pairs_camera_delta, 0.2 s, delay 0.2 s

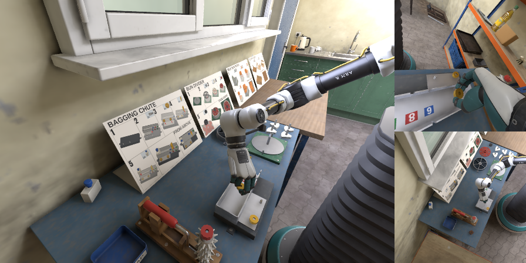R 150 183 607, -4 83 55, 25 54 -80, 20, tips 15 29 124, 23 64 125, 6 64 126, -10 42 57, -22 42 51. Base. Camera 586, 4 -83 -55

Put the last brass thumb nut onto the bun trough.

position x=+61 y=+10 z=-3 rotation rx=+1.0 ry=-22.9 rz=-15.6 grip=-15 thumb thumb_x=+1 thumb_y=+16 thumb_z=-4 index index_x=-1 index_y=-7 index_z=-2 middle middle_x=+0 middle_y=-9 middle_z=-4 ring ring_x=+0 ring_y=+1 ring_z=-1 little little_x=+0 little_y=+0 little_z=+0 | base forward=+0 left=+0 turn_left=+0.0
